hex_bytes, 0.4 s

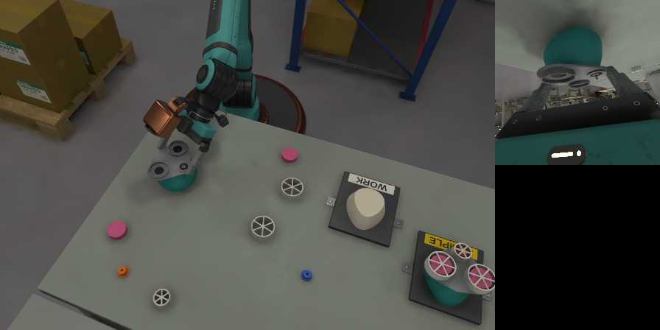R -182 809 623, -50 71 -50, 71 0 -70, 105. Camera 884, 0 80 59, 100 0 0

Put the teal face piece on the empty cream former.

8C8B3C61E5967EA596233
